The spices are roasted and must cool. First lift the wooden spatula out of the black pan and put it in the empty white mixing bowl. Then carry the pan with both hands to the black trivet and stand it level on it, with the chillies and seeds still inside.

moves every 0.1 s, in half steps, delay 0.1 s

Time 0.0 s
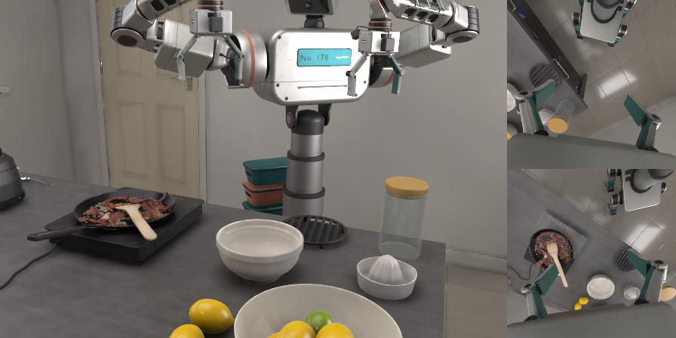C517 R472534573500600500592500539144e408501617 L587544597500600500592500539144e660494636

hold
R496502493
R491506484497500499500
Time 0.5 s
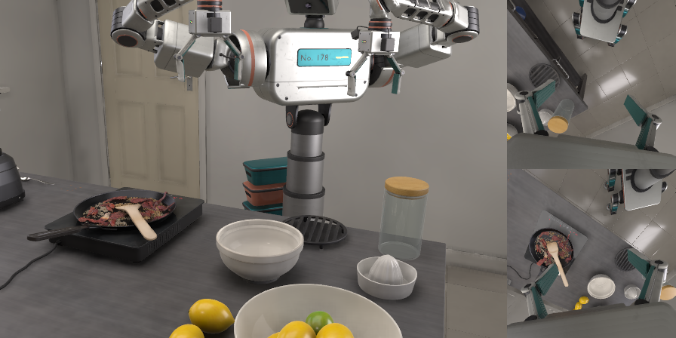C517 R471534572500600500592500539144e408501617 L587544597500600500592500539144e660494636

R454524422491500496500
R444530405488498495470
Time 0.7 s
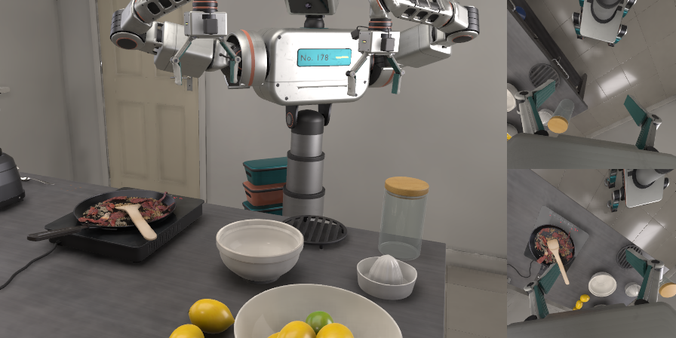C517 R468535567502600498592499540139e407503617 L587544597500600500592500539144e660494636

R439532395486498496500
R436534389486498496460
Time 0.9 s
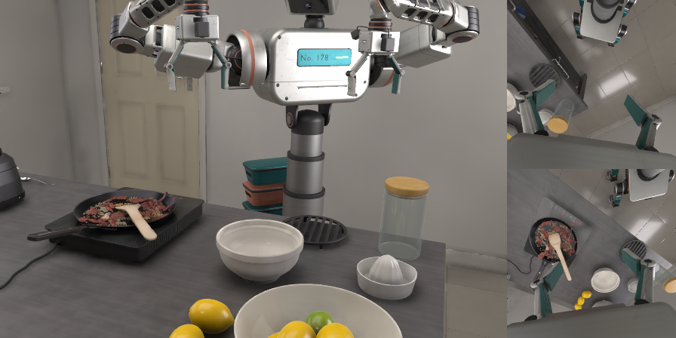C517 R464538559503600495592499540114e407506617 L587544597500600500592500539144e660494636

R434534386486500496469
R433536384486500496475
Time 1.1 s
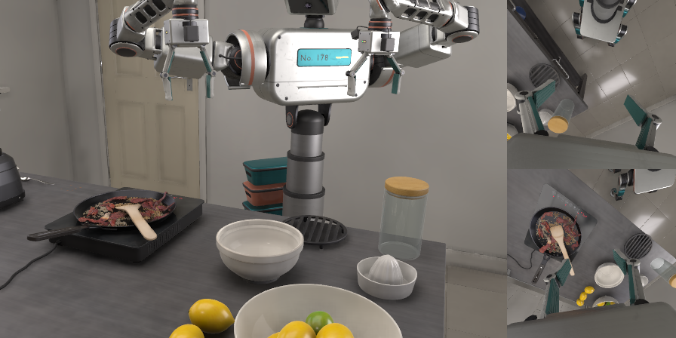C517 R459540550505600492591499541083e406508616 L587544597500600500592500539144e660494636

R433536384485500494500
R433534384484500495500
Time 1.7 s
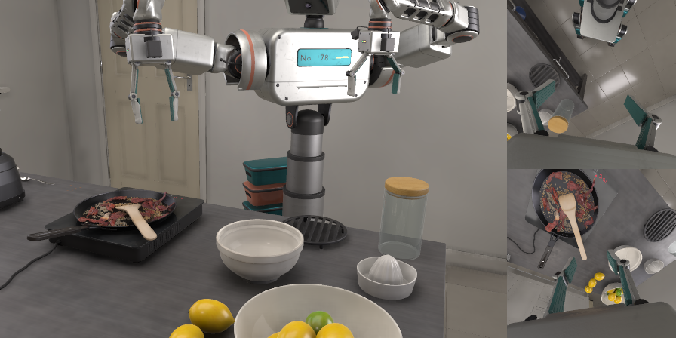C517 R442549523510598481591499541070e408509612 L587544597500600500592500539144e660494636

R454522418487500498500
R466516439489500497500
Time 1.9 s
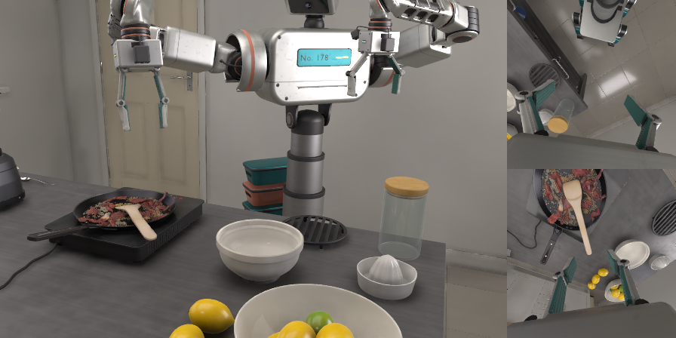C517 R438551515510597478591499541070e410507609 L587544597500600500592500539144e660494636

R479510459
hold
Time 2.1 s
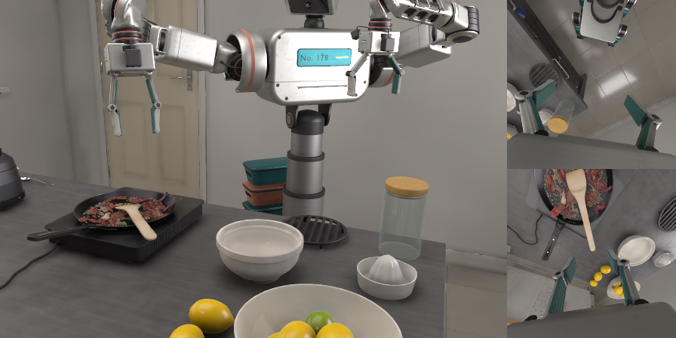C517 R435553510511596476591500541070e412506608 L587544597500600500592500539144e660494636

hold
hold
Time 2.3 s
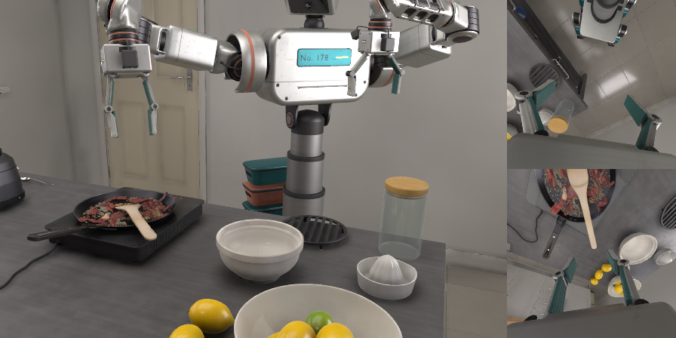C517 R434553508511596475591500541070e412505607 L587544597500600500592500539144e660494636

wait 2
R500504500 L500504500
R500516500e501506502 L500514500e499494507
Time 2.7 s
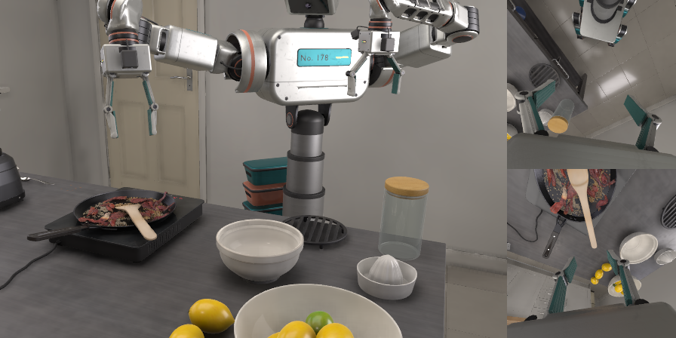C517 R434553508511596475591500541070e412505607 L587544597500600500592500539144e660494636

R500530500e504512503 L500530500e498498513
R500548500e505520504 L500546500e499510514
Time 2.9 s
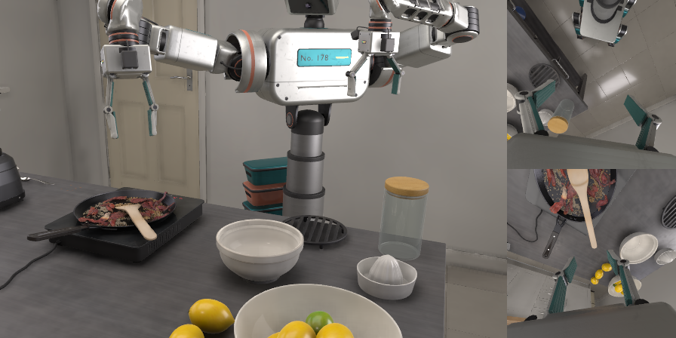C517 R434554508511596475591500541070e412506607 L587545597500600500592500539144e660494636

R500562500e505528504 L500562500e500526509
R499566498e505534502 L501566497e501534506
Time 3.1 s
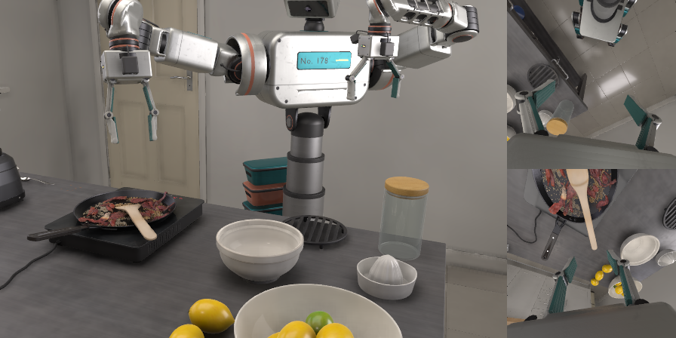C517 R434557508511596475591500541070e412507607 L587549597500600500592500539144e660495637

R500566500501500502500e504540500 L501566497501500502500e503542501
R500564500e503542498 L501562497e503544498
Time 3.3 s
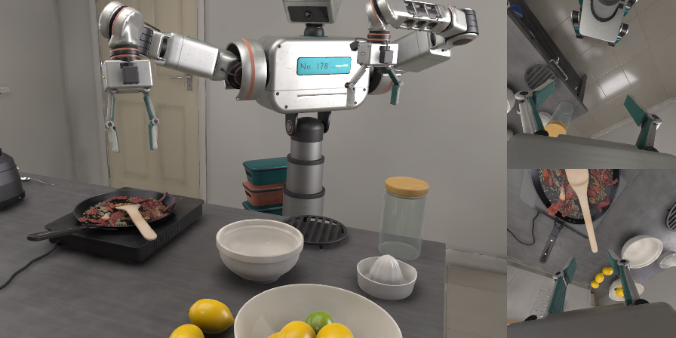C517 R434563508511596475591500541070e413510607 L587554597500600500592500539144e660497638

R502558499e503542498 L502558499e504544495
R502556499e503542498 L502556499e503544494
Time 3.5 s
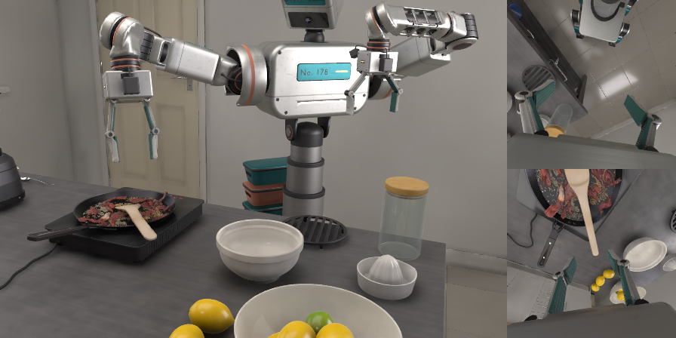C517 R434568508511596475591500541070e413513607 L587559596500600500592500539144e660501638

R500556500502500499500e503546498 L500556500503500501500e504546491
R499556498e503548496 L500554500e505548488
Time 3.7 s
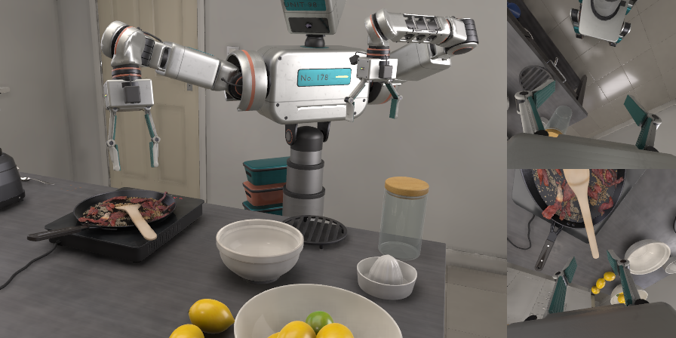C517 R434573508511596475591501541070e413516607 L587564596500600500592500539144e661504637

R499554498e503544496 L499552498e505546488
R499550498e503542498 L500550500e507544487
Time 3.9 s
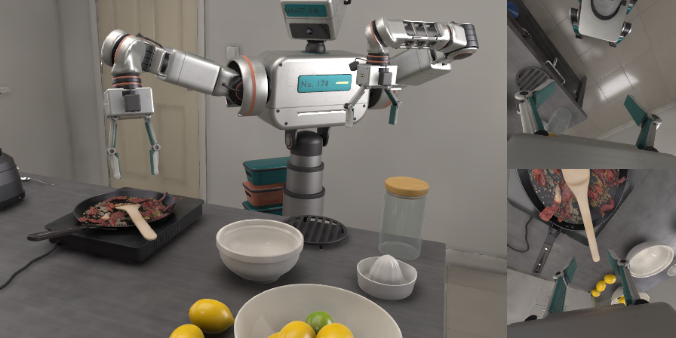C517 R434577508511596475591500541070e413520607 L587568596499600501592500539144e661508637

R500552500e503544501 L500552500e508546486
R501552502e503544501 L500552500e509548483
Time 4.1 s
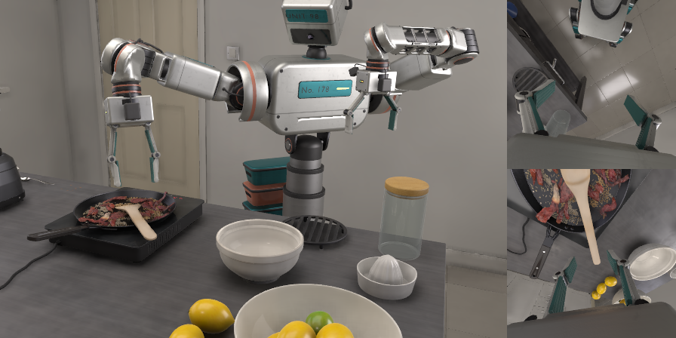C517 R434582508511596476591500541070e414524607 L587573596499600502592500539144e662512636

R501544502e505538504 L500544500499500498500e509542483
R499528503498500501500e506522506 L499528503497500499500e508530489
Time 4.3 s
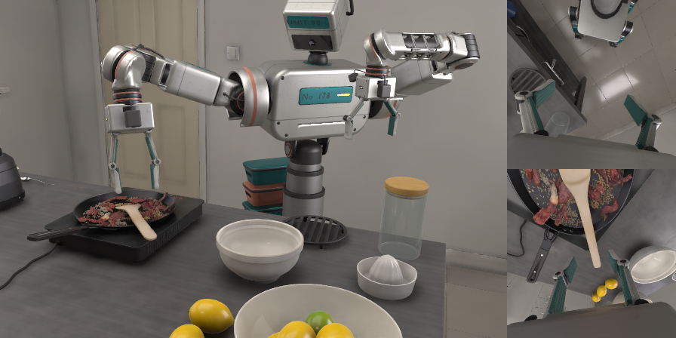C517 R434586508511596476591500541070e414528607 L587577596499600501592500539144e662516634

R499510503497500499500e507504508 Le503510496
L499502503
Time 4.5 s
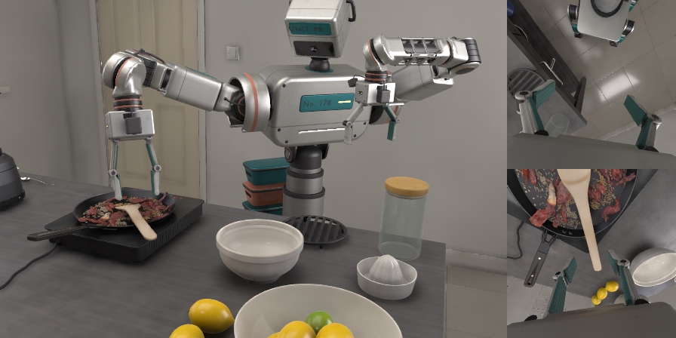C517 R434589508511596475591500541070e414530608 L587580596500600501592500539144e663519633

hold
hold
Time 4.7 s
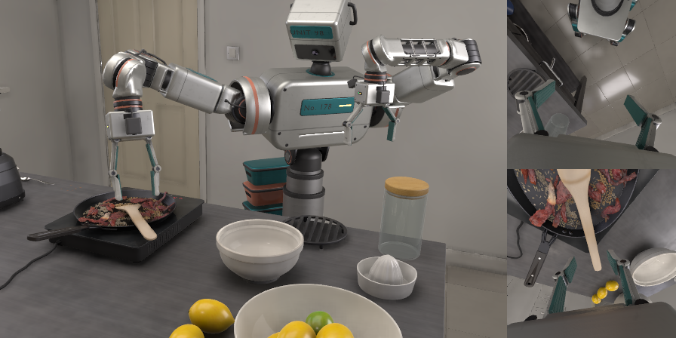C517 R434589508511596474591500541070e415530609 L587580596500600500592500539144e663519633

hold
hold
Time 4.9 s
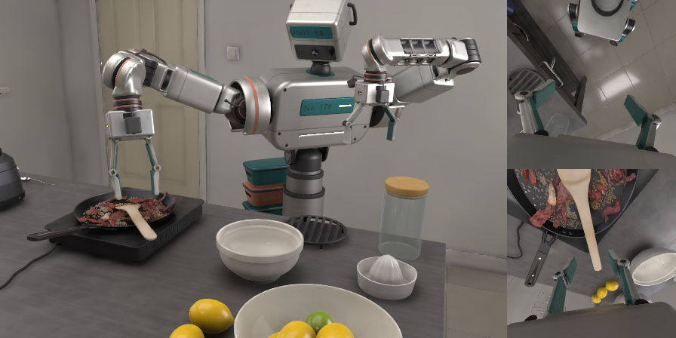C517 R434589508511596474591500541070e415530609 L587580597500600500592500539144e663519634

R500502500500498500496
R501510497
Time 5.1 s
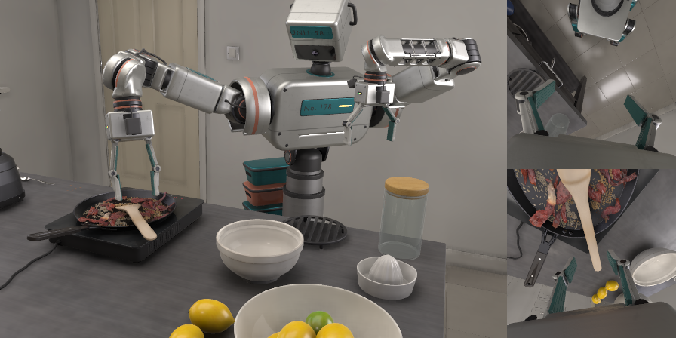C517 R434589508511596474591500541070e415530609 L587580596500600500592500539144e663519633

R506524494500498500488
R510544490
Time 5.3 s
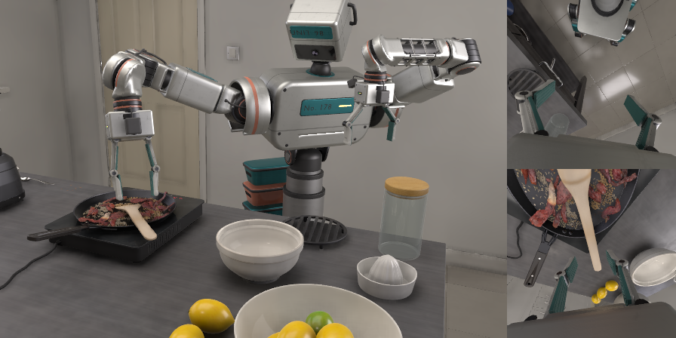C517 R434589508512596474591500542066e415530608 L587580597500600500592500539144e663519633

R513562486500500500494
R514570483
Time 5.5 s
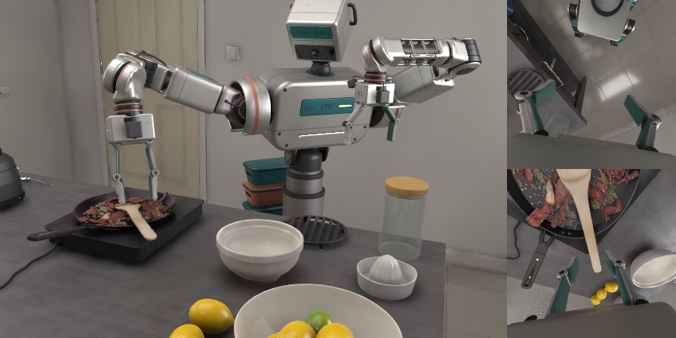C517 R435592507512596474591500542058e414531608 L587580596500600500592500539144e663519633

R511570482500500500496
R509560483
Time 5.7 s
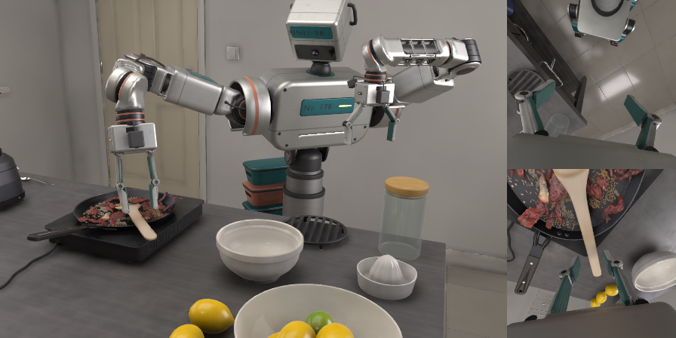C517 R436598506512596475591500542052e414534606 L587580597500600500592500539144e663519633

R508552486
R506538490
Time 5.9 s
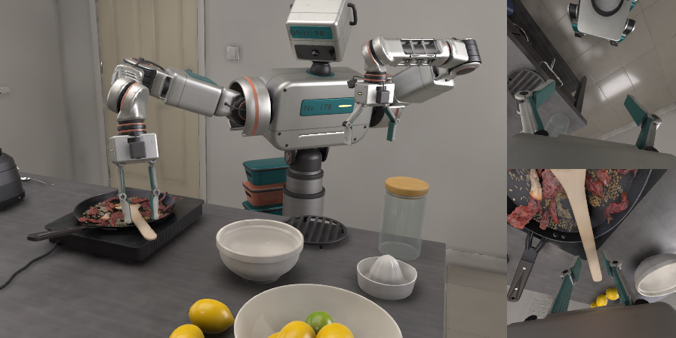C517 R437603505512596475591500542048e414536604 L587580596500600500592500539144e663519633

R503528494
hold
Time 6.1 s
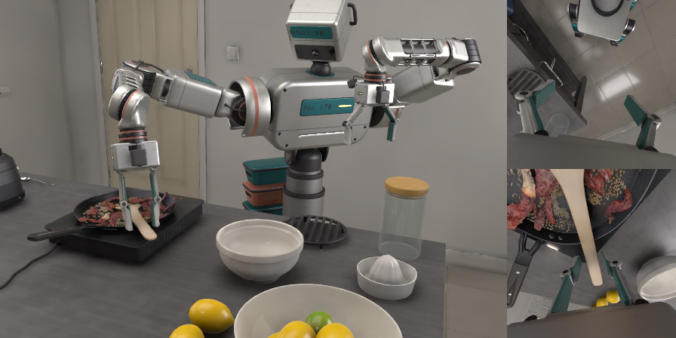C517 R437606504512596475591500542048e414538603 L587580596500600500592500539144e663519633

hold
R500504500
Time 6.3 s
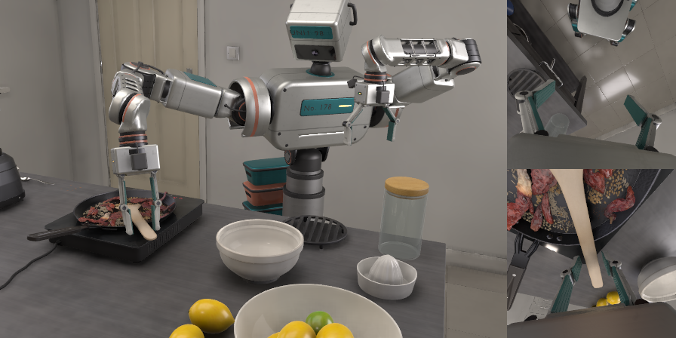C517 R437608504512596475591500542048e414539603 L587580596500600500592500539144e663519633

R500502500500500500460
R500502500500500500460
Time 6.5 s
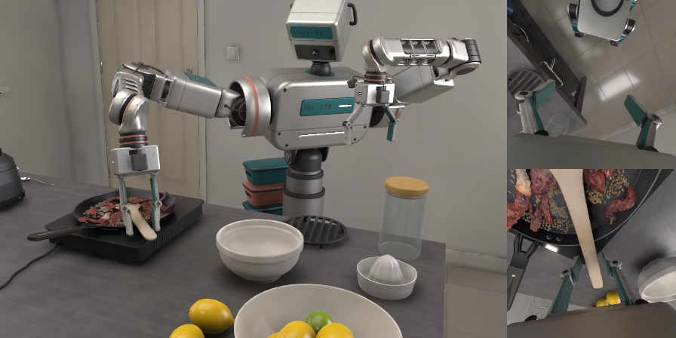C517 R437608504512596474591500542048e414539603 L587580597500600500592500539144e663519633

R500500500500500500460
hold
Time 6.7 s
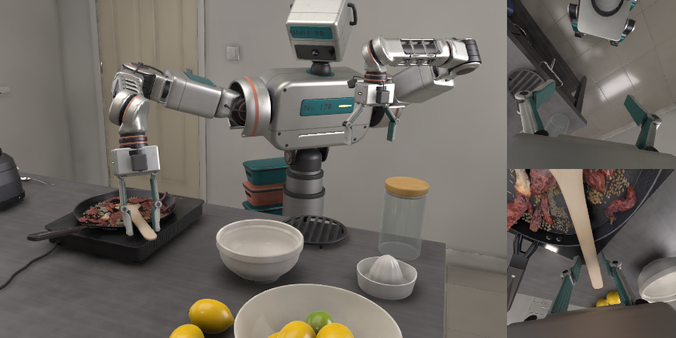C517 R437608503512596474591500542047e414539603 L587580596500600500592500539144e663519633

R500500500500500500470
hold
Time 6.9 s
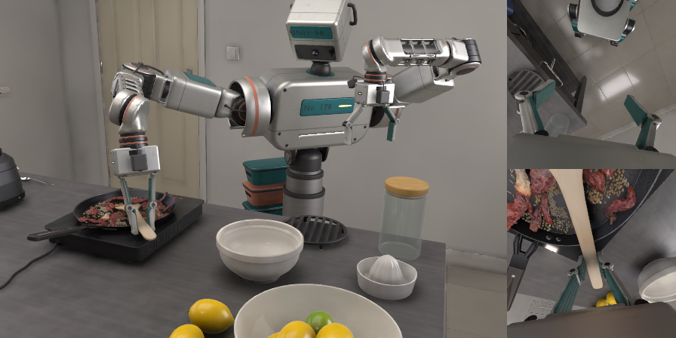C517 R438608504512596474591500542024e414539603 L587580596500600500592500539144e663519633

hold
hold
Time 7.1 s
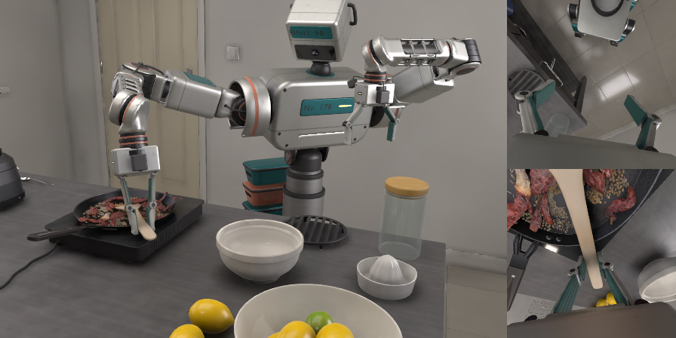C517 R437608504512596474591500542024e414539603 L587580596500600500592500539144e663519633

hold
hold
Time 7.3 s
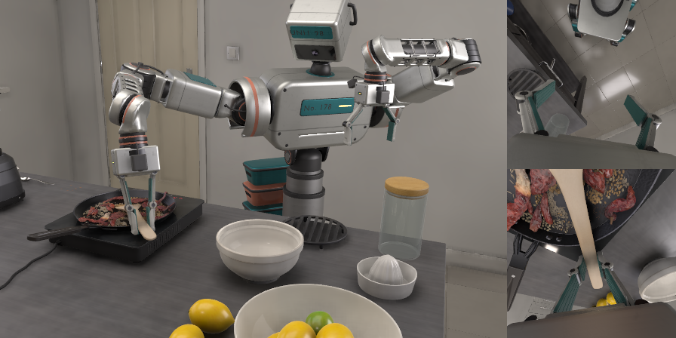C517 R437608503512596474591500542024e414539603 L587580596500600500592500539144e663519633

hold
R500492500
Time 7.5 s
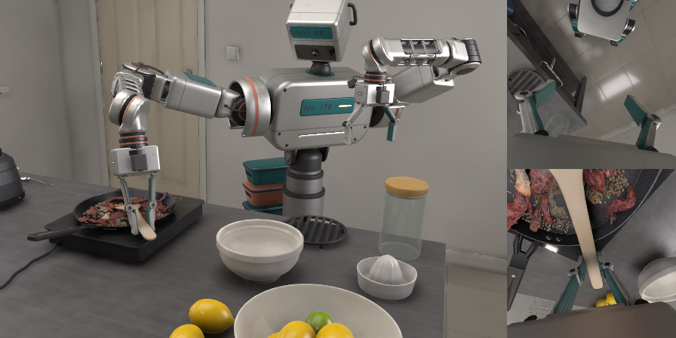C517 R437608503512596474591500542024e414539603 L587580596500600500592500539144e663519633

R500482500
R500464500
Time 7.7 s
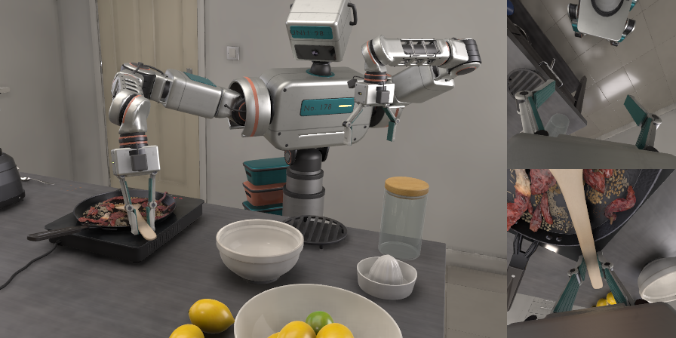C517 R438608503512596474591500542024e414539603 L587580596500600500592500539144e663519633

R500448500
R500438500
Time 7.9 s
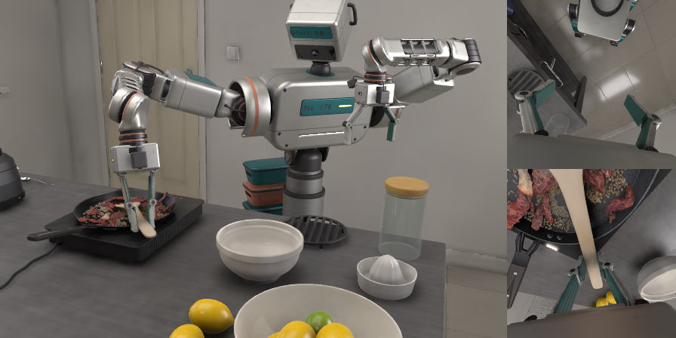C517 R437606503512596474591500542024e414538603 L587580596500600500592500539144e663519633

R500438500
R500448500
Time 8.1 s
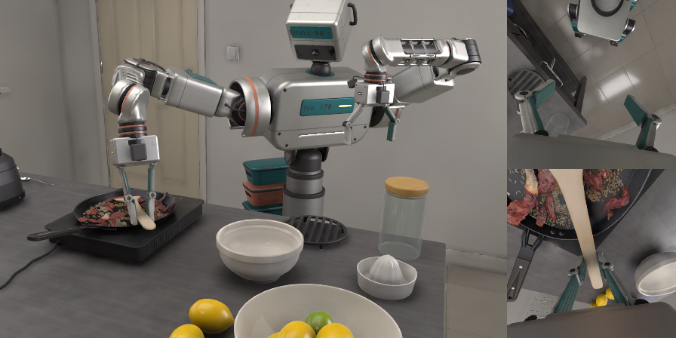C517 R437601503512596474591500542024e415535603 L587580596500600500592500539144e663519633

R502460499
R500476500
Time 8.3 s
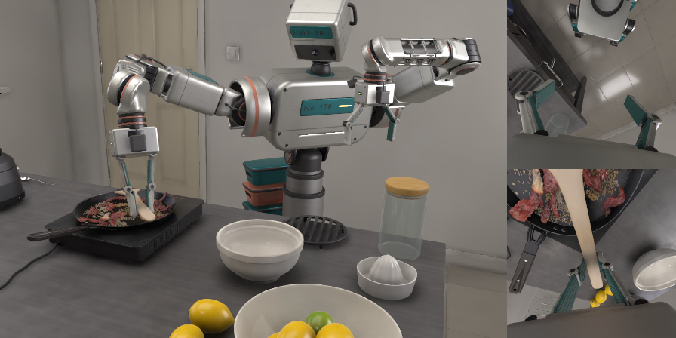C517 R437596503512596474591500542024e416533604 L587580596500600500592500539144e663519633

hold
hold
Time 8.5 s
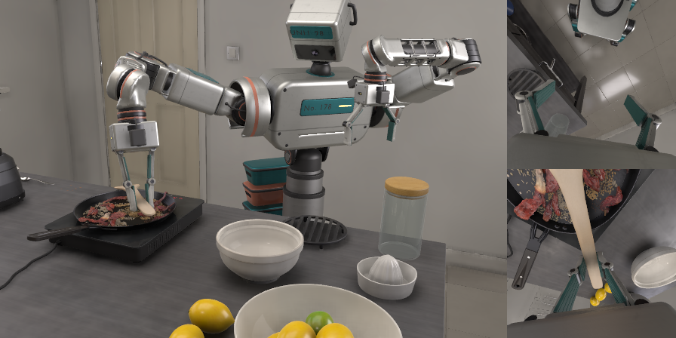C517 R438594503512596474591500542024e417531603 L587580596500600500592500539144e663519633

hold
hold
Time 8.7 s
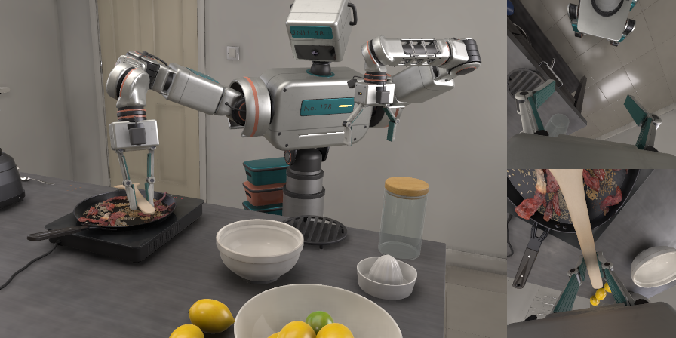C517 R437593503512596474591500542024e417531604 L587580596500600500592500539144e663519633

hold
hold
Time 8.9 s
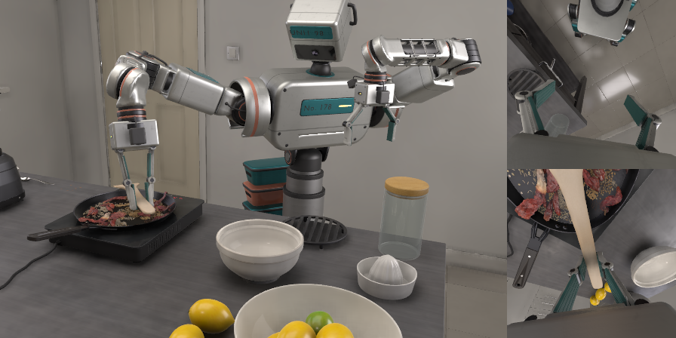C517 R437593503512596474591500542024e417531604 L587580596500600500592500539144e663519633

hold
hold
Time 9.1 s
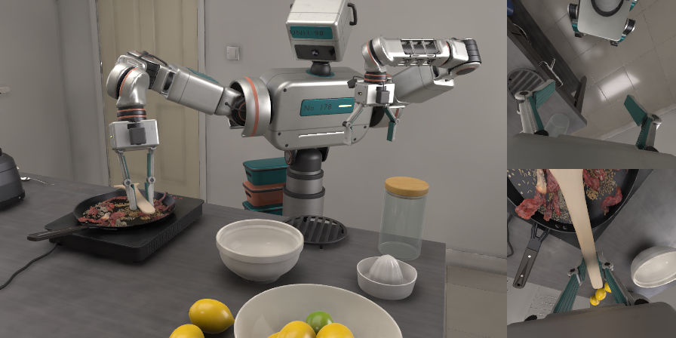C517 R437593503512596474591500542024e417531604 L587580596500600500592500539144e663519633

hold
hold
R511498496500498500500
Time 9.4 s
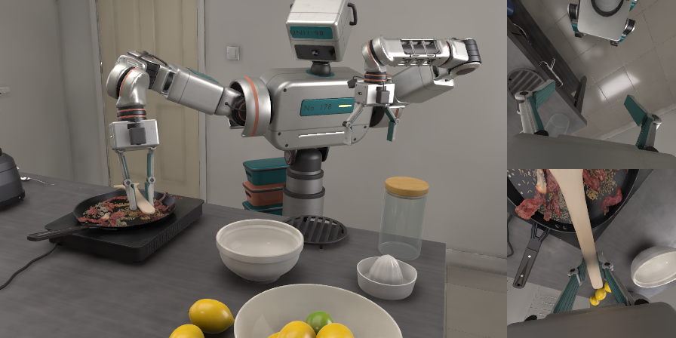C517 R437593503512596474591500542024e417531604 L587580596500600500592500539144e663519633

R527496492500496500500
R550494483499492498500
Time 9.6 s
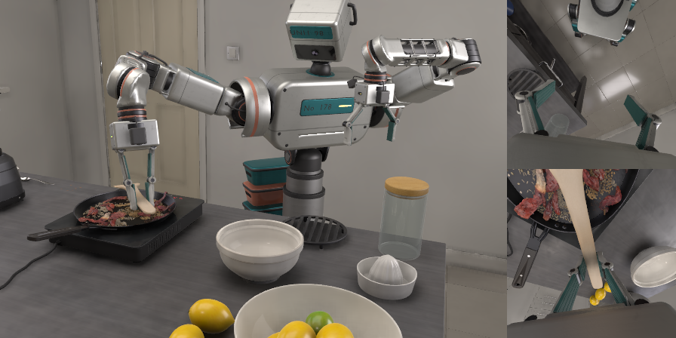C517 R438593503512596474591500542024e417531603 L587580596500600500592500539144e663519633

R573492475497488495500
R595488465494484494500
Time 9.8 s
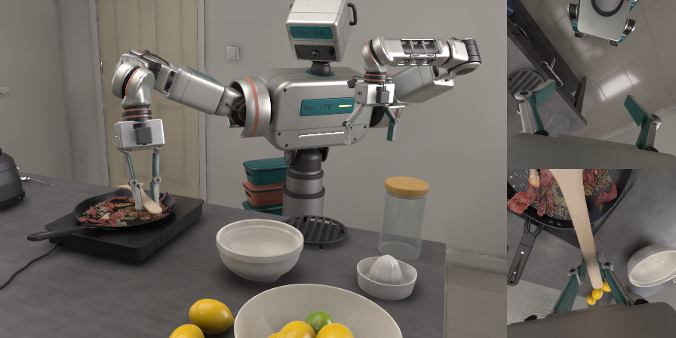C517 R442593502513596475590500544024e418530602 L587580596500600500592500539144e663519633

R613486460493482492500
R624484456492480491500
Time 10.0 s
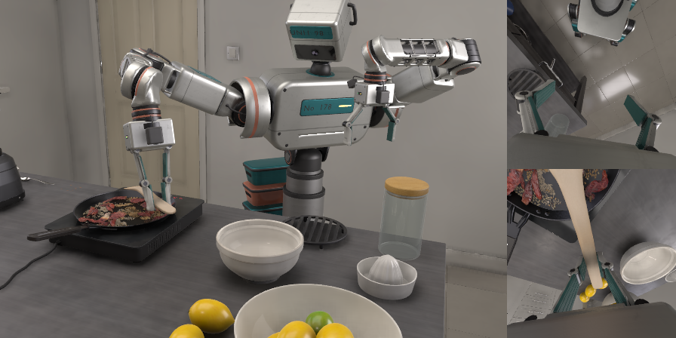C517 R450592499515595474588499548024e421529599 L587580596500600500592500539144e663519633

R630484454492480491500
R629484453492480491500
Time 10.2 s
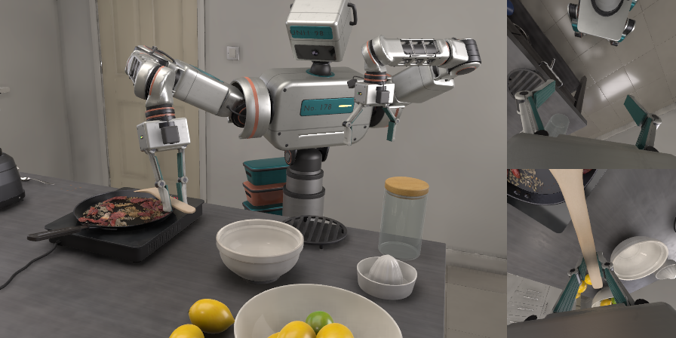C517 R460591495519595473585498553024e424527595 L587580596500600500592500539144e663519633

R629484453491480491500
R629484453490480490500
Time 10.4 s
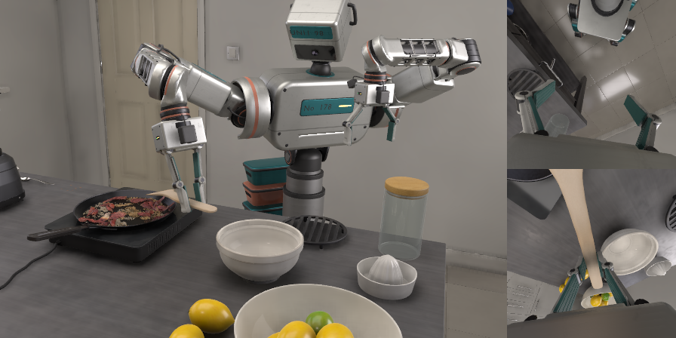C517 R470589491522594473582497558024e429525591 L587580596500600500592500539144e663519633

R630482454490480490500e559496446
R630482454490480490500e563496449
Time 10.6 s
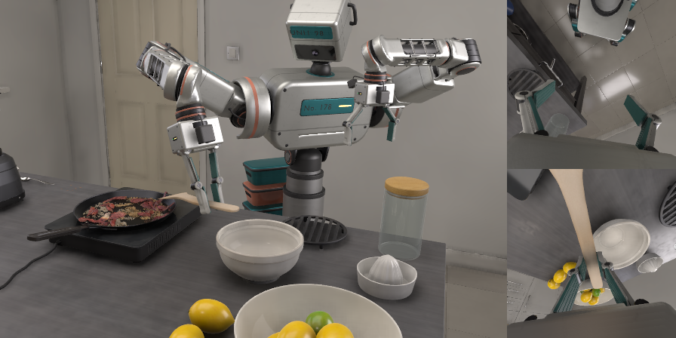C517 R481588488526592472578497562024e434523586 L587580596500600500592500539144e663519633

R629482453491480491500e567500448
R629482453489480492500
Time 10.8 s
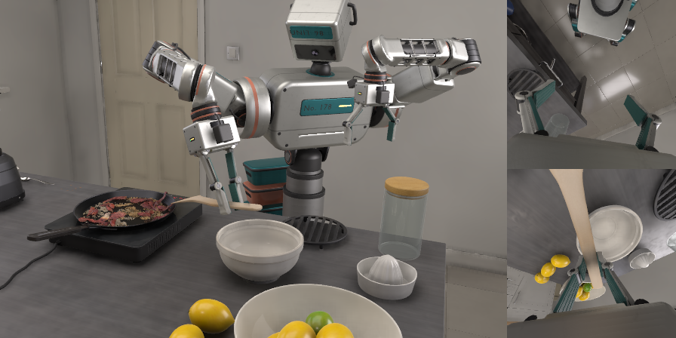C517 R492587484530591471575497567024e439523582 L587580596500600500592500539144e663519633

R629482453489482492500
R629484453488482491500
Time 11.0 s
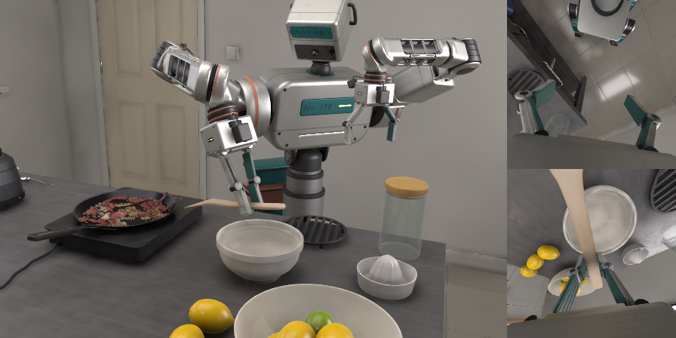C517 R502585480533590471571497571024e445523578 L587580596500600500592500539144e663519633

R628484454488482491500
R618484457489484492500
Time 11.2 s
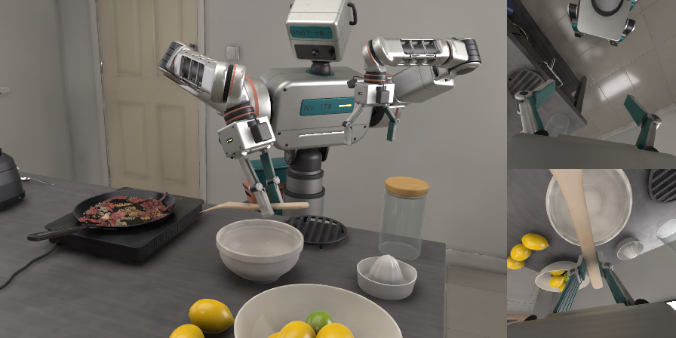C517 R512584476536588470567498574024e452523574 L587580596500600500592500539144e663519633

R605484462489486492500
R582488470493488495500
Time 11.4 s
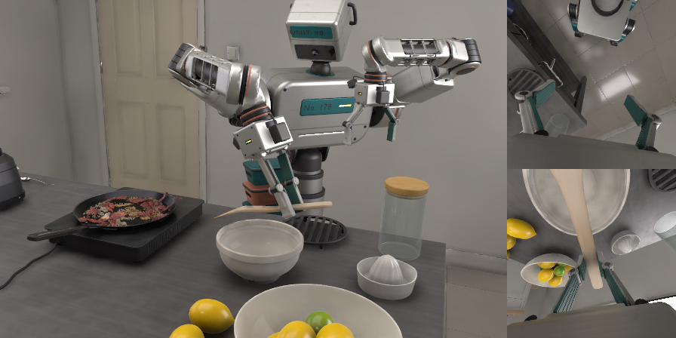C517 R522583473539587469563499577024e459524570 L587580596500600500592500539144e663519633

R557492479494492497500
R534496488
